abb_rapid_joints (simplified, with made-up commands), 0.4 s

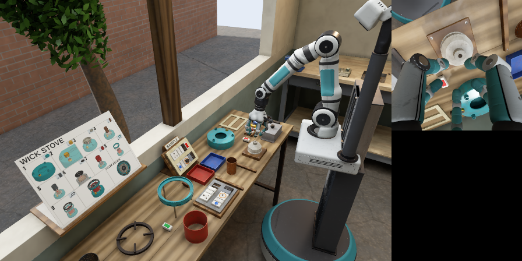R joints 8 3 140 15 34 -23, 414 -12 136, 9 13 -99, 99 5 10, 53, tips 0 -34 147, 33 -11 147, 20 28 147, -20 28 147, -33 -11 147. Torso joints 664. Base. Camera 156 1370 1056, 36 -76 -54, -92 -39 -5
MoveAbsJ [7.8,2.8,139.6,14.6,34.3,-22.7], v10, fine, tool0;
g_MoveTo 53.2;
Set_thumb [0.0,-34.4,146.9];
Set_index [33.0,-10.9,146.7];
Set_middle [20.4,28.3,147.0];
Set_ring [-20.2,28.0,146.8];
Set_little [-33.3,-10.7,146.8];
Set_torso [663.6];
Set_base [0.0,0.0,0.0];

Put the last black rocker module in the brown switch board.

MoveAbsJ [26.8,3.4,139.0,17.9,36.9,-43.5], v300, fine, tool0;
g_MoveTo 53.0;
Set_thumb [0.0,-33.7,146.9];
Set_index [32.5,-10.7,146.8];
Set_middle [19.8,27.7,146.8];
Set_ring [-19.6,27.5,146.6];
Set_little [-33.4,-10.6,146.8];
Set_base [0.0,-0.1,0.0];
